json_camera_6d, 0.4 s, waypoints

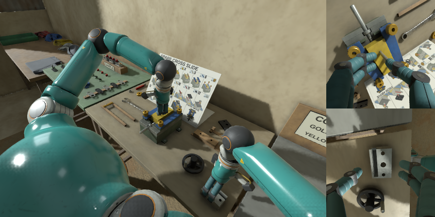R 181 265 551, -2 80 61, -76 38 -52, 70, tips 0 -45 145, 12 43 147, -12 43 147. L -16 -1 746, -11 53 84, -26 -83 50, 16, tips 0 18 145, 12 -16 147, -12 -16 147. Base. Camera 1453, 2 -79 -61
{"right": {"position": [0.181, 0.265, 0.551], "rotation": [0.647, 0.472, -0.599, -0.763, 0.380, -0.524], "gripper": 0.070, "thumb": [0.000, -0.045, 0.145], "index": [0.012, 0.043, 0.147], "middle": [-0.012, 0.043, 0.147]}, "left": {"position": [-0.016, -0.001, 0.746], "rotation": [-0.961, 0.162, -0.225, -0.256, -0.829, 0.497], "gripper": 0.016, "thumb": [0.000, 0.018, 0.145], "index": [0.012, -0.016, 0.147], "middle": [-0.012, -0.016, 0.147]}, "base": [0.000, 0.000, 0.000]}

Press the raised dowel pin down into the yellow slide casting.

{"right": {"position": [0.182, 0.264, 0.551], "rotation": [0.647, 0.472, -0.600, -0.763, 0.380, -0.524], "gripper": 0.071, "thumb": [0.000, -0.045, 0.145], "index": [0.012, 0.043, 0.147], "middle": [-0.012, 0.042, 0.147]}, "left": {"position": [-0.017, 0.016, 0.761], "rotation": [-0.961, 0.155, -0.230, -0.254, -0.822, 0.509], "gripper": 0.015, "thumb": [0.000, 0.016, 0.147], "index": [0.012, -0.015, 0.147], "middle": [-0.012, -0.016, 0.147]}, "base": [0.000, 0.000, 0.000]}
